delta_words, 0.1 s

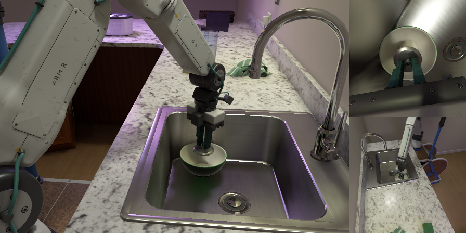R 92 503 841, 0 100 -1, 68 0 -74, 19. Camera 610, 0 44 90, 100 0 0

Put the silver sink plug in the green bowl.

R down 16 close 19
